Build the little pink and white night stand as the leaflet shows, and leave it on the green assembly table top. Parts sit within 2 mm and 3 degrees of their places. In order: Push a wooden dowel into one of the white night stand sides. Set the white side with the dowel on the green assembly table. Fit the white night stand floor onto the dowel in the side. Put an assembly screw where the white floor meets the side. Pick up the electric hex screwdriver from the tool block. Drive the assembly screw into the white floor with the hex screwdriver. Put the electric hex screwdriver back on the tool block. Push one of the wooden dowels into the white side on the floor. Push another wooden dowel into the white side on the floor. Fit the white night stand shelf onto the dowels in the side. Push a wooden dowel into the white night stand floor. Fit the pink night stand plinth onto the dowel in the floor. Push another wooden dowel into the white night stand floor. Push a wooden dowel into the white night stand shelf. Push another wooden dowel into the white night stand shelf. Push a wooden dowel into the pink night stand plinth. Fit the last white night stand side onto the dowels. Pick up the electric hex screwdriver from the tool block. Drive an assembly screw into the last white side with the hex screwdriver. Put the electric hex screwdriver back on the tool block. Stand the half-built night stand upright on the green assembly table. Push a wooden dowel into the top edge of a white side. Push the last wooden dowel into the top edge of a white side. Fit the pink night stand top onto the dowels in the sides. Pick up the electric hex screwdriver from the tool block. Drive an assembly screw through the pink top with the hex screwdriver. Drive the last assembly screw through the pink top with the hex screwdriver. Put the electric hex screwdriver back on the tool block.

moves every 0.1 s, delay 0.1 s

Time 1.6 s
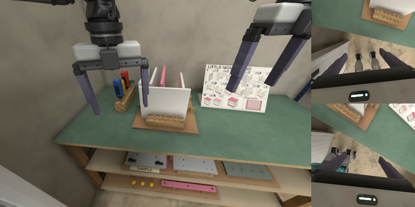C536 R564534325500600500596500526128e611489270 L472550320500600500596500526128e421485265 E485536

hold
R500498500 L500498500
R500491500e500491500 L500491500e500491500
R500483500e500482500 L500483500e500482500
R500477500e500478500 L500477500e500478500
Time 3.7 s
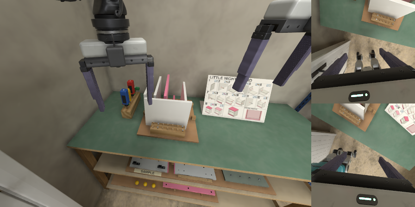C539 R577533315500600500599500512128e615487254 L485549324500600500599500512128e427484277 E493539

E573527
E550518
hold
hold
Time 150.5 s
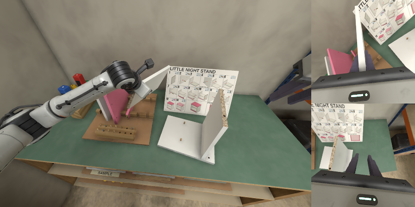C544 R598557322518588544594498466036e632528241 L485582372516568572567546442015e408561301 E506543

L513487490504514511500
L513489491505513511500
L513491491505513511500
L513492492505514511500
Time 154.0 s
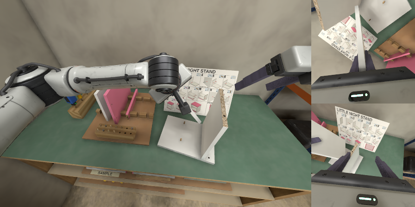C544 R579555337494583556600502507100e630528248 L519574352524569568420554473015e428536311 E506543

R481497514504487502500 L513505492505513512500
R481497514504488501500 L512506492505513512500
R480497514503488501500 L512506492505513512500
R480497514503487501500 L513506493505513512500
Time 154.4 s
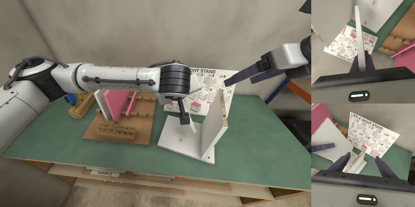C544 R570553343482580557596503526100e628529252 L524577349524570568408538494015e434532311 E506543

R481496514504487501500e496500509 L513506493505513512500
R481496514504488501500e496500509 L513506492504513512500
R481497514503488501500e495501511 L512506492504513512500
R481497514503487501500e494501512 L512506492505513512500
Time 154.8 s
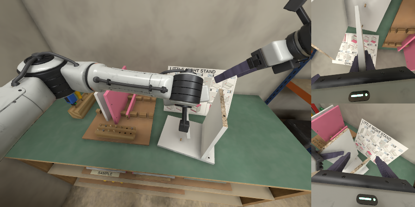C544 R562552349469577557590503544100e626530257 L530580345524570567403519514015e440530311 E506543

R481497513504487501500 L512506492505513512500
R481497513504488501500 L512508492504513512500
R480496513503488501500 L508513495503509508500
R480496513503488501500 L504516498502504504500
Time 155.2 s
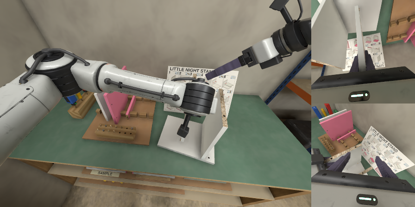C544 R553551356457573553579502561100e622530263 L535585343524571567405501532015e445528311 E506543

R481497513504488501500 L501511499
R483498512503489501500
R490498507502493501500 L500499499
R496499502
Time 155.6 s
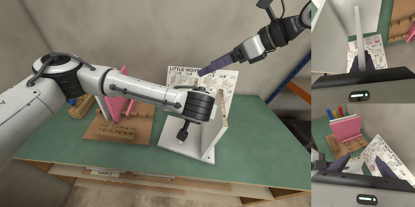C544 R547550360449571548569500573100e618532269 L535588342523571567406500533015e446530311 E506543

L500498499501500500500
hold
hold
hold
L500502500
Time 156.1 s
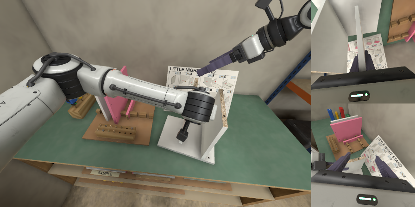C544 R546550360448570549569500573100e618532269 L535588342523571567406500533015e446530311 E506543

L500506500
L500507500
L500505500
L499505500
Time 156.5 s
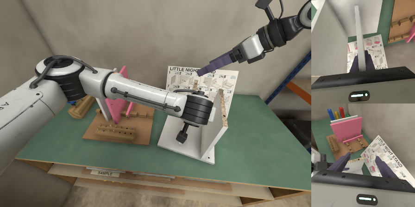C544 R546550360448570549569500573100e618532269 L535591343523570567406500533015e447532311 E506543

L499507500
L500508500
L500509499
L500509500
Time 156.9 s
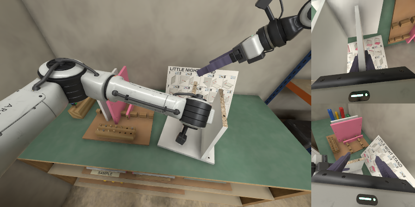C544 R547550360448570549569500573100e618532269 L535593343523570567406500533015e447533311 E506543

hold
hold
L499503500
L500501501500500500521
L500500500
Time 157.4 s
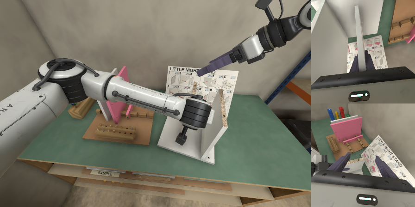C544 R547550360448570549569500573100e618532269 L535593343524570567406500533015e447533311 E506543

hold
hold
hold
hold
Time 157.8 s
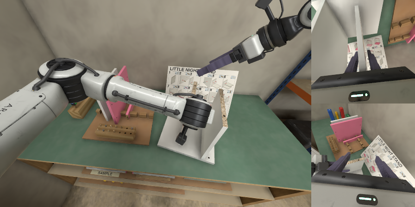C544 R546550360448570549569500573100e618532269 L535593343523570567406500533036e447533311 E506543

hold
hold
L500500500
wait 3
L500497500
L499481497
L498464494
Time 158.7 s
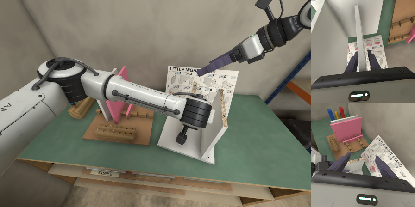C544 R546550360448570549569500573100e618532269 L535590342524570567406500533036e446531311 E506543

L497456492
L497455492
L497455492
R499502501500500500460 L497458490500499500464
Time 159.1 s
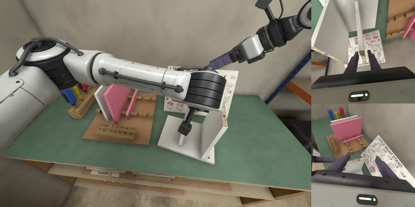C544 R546550360448570549569500573100e618532269 L534567338524570567406500533036e445520310 E506543

R494514505500500500460 L493474480500494500500
R489527510500500500460 L490493471499491501500
R489530510 L492506478499493501500
R491526508 L496513489500496500500
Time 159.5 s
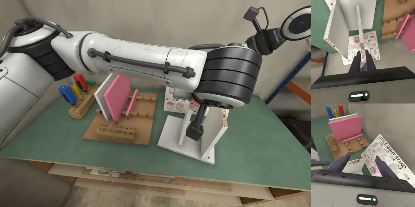C544 R543559364448571549569500573081e616536271 L530564329517571569403500524000e448516308 E506543

R494520505500500500460 L498511496
R498515502500500500460
R500509500500500500460
R501504500500500500460e501498499
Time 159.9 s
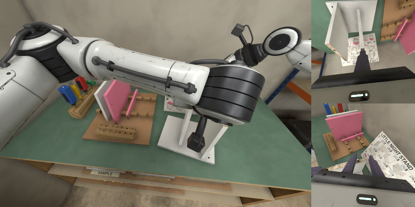C544 R541566365448571548568500573025e616539272 L530567328516570569403500523000e449517309 E506543

R500501501500500500474
hold
hold
hold
R500505499 L500505500
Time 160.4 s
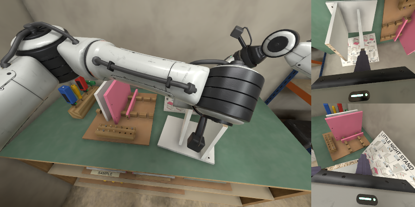C544 R541566365448570548568500573000e616538272 L530567328516570569403500523000e449517309 E506543

R500510499 L500509500
R501513500 L500512500
R501516501 L500517500
R501519501 L500520501
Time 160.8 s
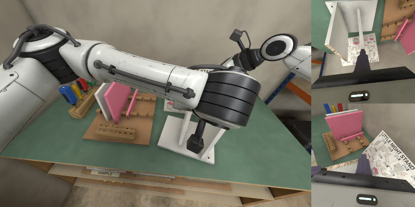C543 R541569365448569550569500573000e617540272 L530569329517569571403500523000e450519310 E506543

R501523500 L499523501
R501526501 L499526500
R502529501 L499529501
R502528501 L499528501
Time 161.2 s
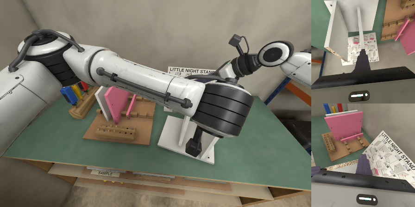C543 R541571366447567551569499573000e618542272 L531571329518566573403501523000e450521311 E506543

hold
R503526501
hold
hold
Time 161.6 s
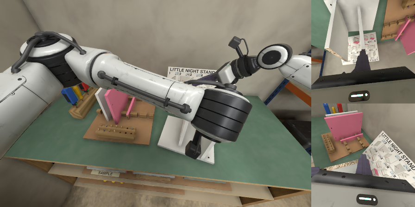C543 R541571366446567552569498573000e618542271 L531571329518566573403501523000e450521311 E506543

R503527501 L499527502
R503529501 L499528502
R503530501 L498529502
R503530500 L498529502
R503530500
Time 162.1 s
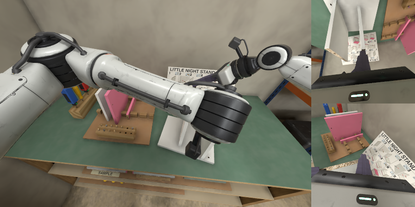C543 R541571367446566552569498573000e618543271 L531571329518565573403501523000e451521311 E506543

hold
R503530501
hold
R503528501
R503515501
R502500501
R501484502 L498529502
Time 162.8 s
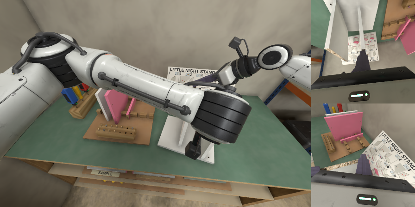C543 R542571366447569550568499573000e617541272 L531571329518565574403501523000e450521310 E506543

R500468503e496480507
R501461502
R501459503
R501459504
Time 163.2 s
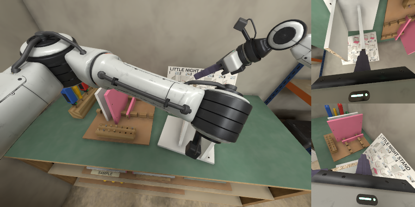C543 R541556365448570549568500573000e615533274 L531571329518565573403501523000e450520310 E506543

R501462503
R501478502
R501495503
hold
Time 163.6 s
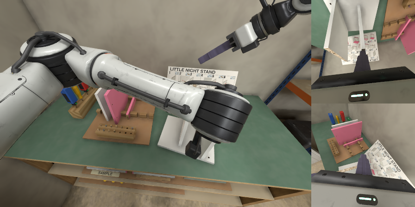C543 R541543365448570549568500573000e613528276 L531571329518565573403501523000e450520310 E506543

hold
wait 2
R501503504
R502504506
R502505507
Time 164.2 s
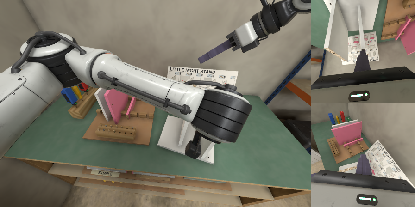C543 R541543365448570549568500573000e613529276 L531571329518565573403501523000e450521310 E506543

hold
R501504504
hold
hold
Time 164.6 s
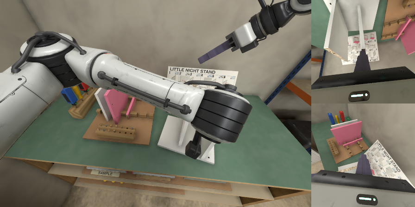C543 R542544366448570549568500573000e613529277 L531571329518565573403501523000e450521310 E506543

hold
R505503499499499499500
R514506490498499497500e509496490
R527509476497498494500e517494480
R537513463494496492500e522493471
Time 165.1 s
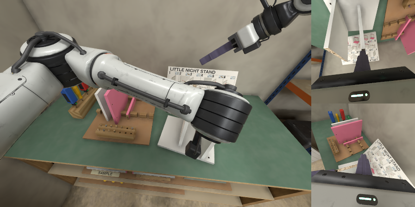C543 R548546360451574546567498574000e617528272 L531571329518565573403502523000e450521310 E506543

R542516453492495491500e524495465
R541517449491495491500e523496462
R536516451491495492500e519498465
R527513460493495494500e513500473
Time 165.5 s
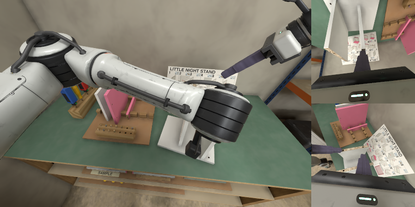C543 R563550340458583536562498578000e627526256 L531571329518565573403501523000e450520310 E506543

R516509476495497497500e508501482
R507506491
hold
hold
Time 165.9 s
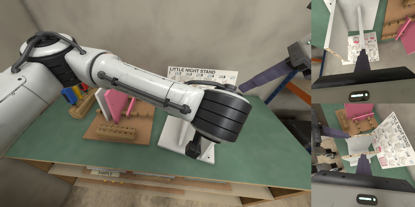C543 R568553330460586531560499580000e629526251 L531571329518565573403501523000e450521310 E506543

hold
R501502503499500500500
R501502503499500500522 L497527499
L497512499
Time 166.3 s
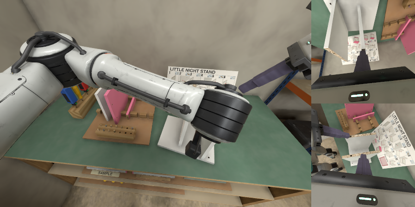C543 R568553330460587530560500580000e629526251 L531571329518566573403501523000e450520310 E506543

L496495500
L488482505494496500500
L475473506495492496500
L461480506495490494500
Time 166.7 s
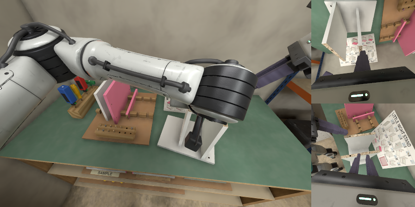C544 R568553330460587530560500580022e628526251 L525564329514571569402503517000e444517309 E506543

L451490509494487493500
L447495511494485492500
L447495510494485492500e452501495
L447495509494485492500e450490488
